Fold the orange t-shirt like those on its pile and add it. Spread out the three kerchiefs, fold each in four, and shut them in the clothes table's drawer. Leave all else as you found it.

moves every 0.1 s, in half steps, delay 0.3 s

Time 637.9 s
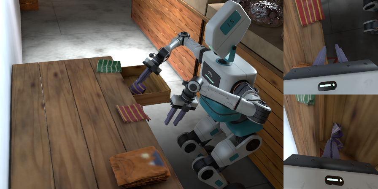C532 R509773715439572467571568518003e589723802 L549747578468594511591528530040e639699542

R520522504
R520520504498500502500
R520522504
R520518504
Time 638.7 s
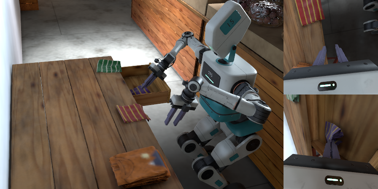C532 R517782718437570466569570517003e597723805 L549747578468594511591528530040e639699542

R500500500
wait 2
R500498500
R494488498
R488478497502500498500
R486472495
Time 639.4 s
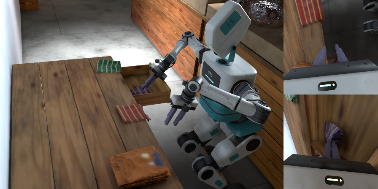C532 R517782718437570466569570517003e597723805 L549747578468594511591528530040e639699542

R484470497502500498500
R484468497502500496500
R486466497
R486464497502500496500
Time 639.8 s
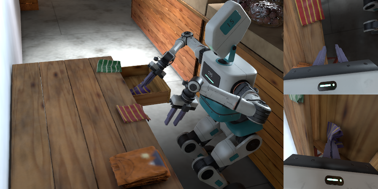C532 R514776717438571467570569518003e594723804 L549747578468594511591528530040e639699542

R486460497502500494500
R486458497502500494500
R486456497502500494500
R486454497502500494500
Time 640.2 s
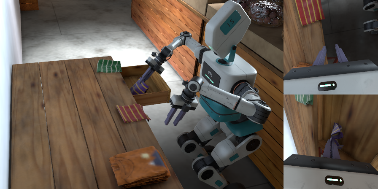C532 R512769716441574467572567519003e591723803 L549747578468594511591528530040e639699542

R486454499502500494500
R486454499502500494500
R488454499502500494500e473482486 Le500500500
R490452499502500494500
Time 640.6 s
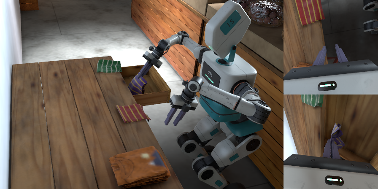C532 R509759716444577468575563519003e585721801 L549747578468594511591528530040e639699542

R490450501502500494500
R490450501502500494500
R490448499502500494500
R490452499502500494500
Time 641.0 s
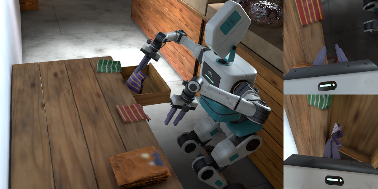C532 R506748716449580469579558520003e578717797 L549746578468594511591528530040e639698542

R490456499502500494500
R488462499502500494500
R484466499502502496500
R480472498
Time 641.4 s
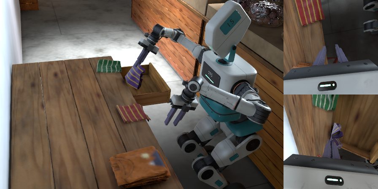C532 R504737715453583470582554521003e572714793 L549747578468594511591528530040e639699542

R474478496
R467480495
R463482493500500502500
R461484491e485486483
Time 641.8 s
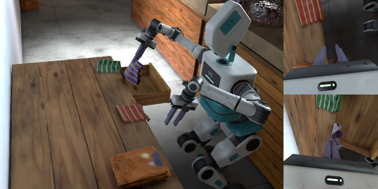C532 R499731715455584471583552521003e567711789 L549747578468594511591528530040e639699542

R459488491498500502500
R461492491498500504500
R463498493500500506500
R465500493498500506500
